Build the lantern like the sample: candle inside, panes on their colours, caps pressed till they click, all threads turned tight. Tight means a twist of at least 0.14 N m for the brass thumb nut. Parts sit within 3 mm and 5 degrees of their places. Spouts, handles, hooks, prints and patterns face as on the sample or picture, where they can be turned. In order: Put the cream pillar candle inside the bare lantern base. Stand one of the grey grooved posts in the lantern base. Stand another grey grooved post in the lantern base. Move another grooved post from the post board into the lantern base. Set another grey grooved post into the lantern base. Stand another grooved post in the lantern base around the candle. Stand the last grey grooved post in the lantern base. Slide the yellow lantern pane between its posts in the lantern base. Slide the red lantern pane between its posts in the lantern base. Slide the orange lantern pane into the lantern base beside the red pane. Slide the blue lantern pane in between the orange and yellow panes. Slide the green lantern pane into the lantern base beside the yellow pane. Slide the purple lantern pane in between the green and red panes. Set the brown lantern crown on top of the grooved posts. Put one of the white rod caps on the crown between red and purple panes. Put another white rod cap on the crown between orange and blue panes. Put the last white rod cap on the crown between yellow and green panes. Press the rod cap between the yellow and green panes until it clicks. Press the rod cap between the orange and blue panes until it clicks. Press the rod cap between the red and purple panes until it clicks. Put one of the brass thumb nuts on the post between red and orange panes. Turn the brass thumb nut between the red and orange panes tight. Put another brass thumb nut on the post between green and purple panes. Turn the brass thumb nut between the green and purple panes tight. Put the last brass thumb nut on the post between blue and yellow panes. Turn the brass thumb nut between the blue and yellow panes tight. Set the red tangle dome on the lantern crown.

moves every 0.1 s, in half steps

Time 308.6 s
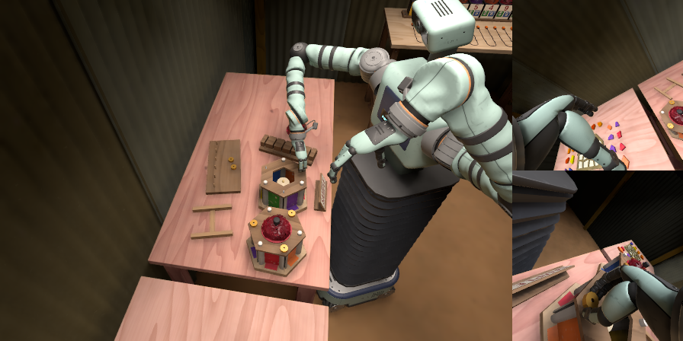C549 R538741462500600500507500400023t513520605i520557606m505554606e541670552 L544614347500600500597500524081t513510603i518411604m503410605e619619333

R504502503500520500500t501511497i499492498m500496497
R506504503500540500500t501518495i499490497m500493496
R506502503502558500500t503523492i498488496m500490495
R504500503500570500500t504523492m500489496
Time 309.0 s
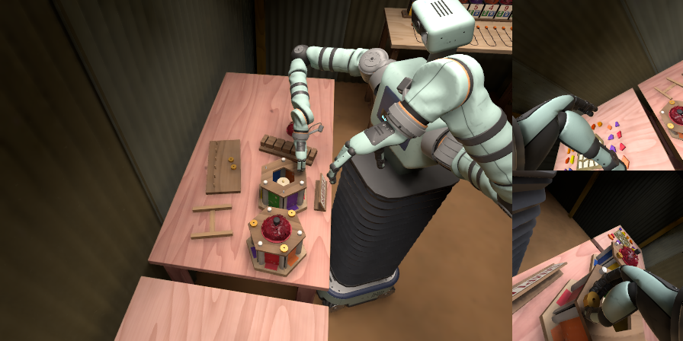C549 R538742462500600501479501402018t511524604i520554605m505553604e544675555 L544614347500600500597500524081t513510603i518411604m503410605e619619333

R504500501500574500500i498488496
R504500501500560502500
R504500501498532502500t505522492
hold
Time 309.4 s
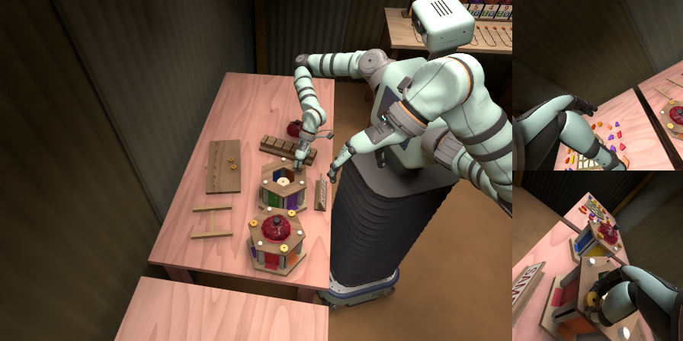C549 R538741462500600500442500419017t511524604i520554605m506553605e546684554 L544614347500600500597500524081t513510603i518411604m503410605e619619333

hold
R504500501502516500500
R504502501502532500500
R504502499500548500500
